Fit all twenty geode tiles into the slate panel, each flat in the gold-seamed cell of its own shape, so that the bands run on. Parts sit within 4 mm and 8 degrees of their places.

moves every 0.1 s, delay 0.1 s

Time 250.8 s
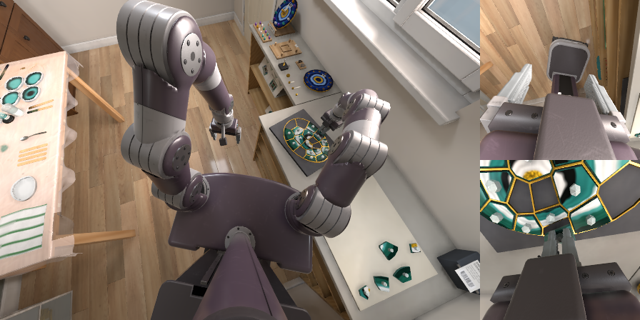C569 R613695368500600500449500586012e586595321 L482659335500600499598500482094e470539307

R499498499
hold
R499499499
R498502498
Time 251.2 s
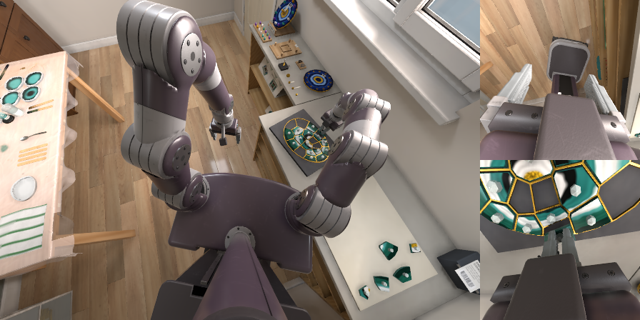C569 R613695368500600500449500586012e586595320 L482659335500600499598500482094e470539307

R497505496
R498506497
R499506498
R499505499
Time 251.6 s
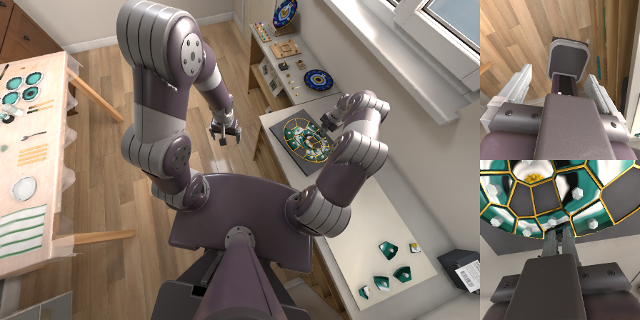C569 R613697367500600500449500586012e586596320 L482659335500600499598500482094e470539307

R499504499
hold
hold
hold
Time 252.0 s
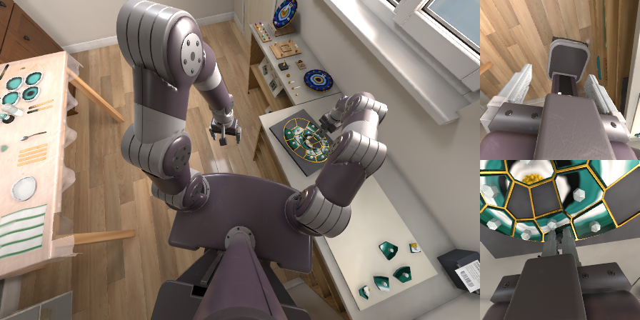C569 R613699367500600500449500586012e586597321 L482659335500600499598500482094e470539307

R499500499500499500510
R499500499500499500509
hold
R500498500
R500492500
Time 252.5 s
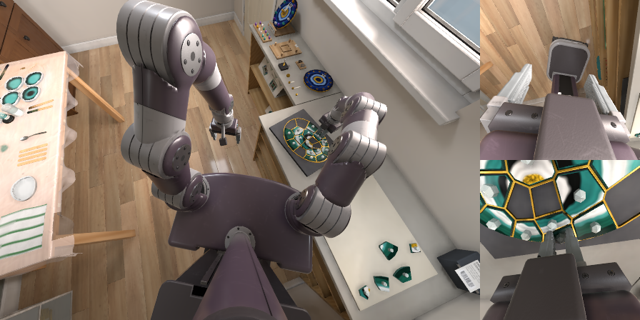C569 R613699367500600499448500586021e586598321 L482659335500600499598500482094e470539307

R499482499
R500477495500502500500
R503480489500505500500
R508487476500510500500
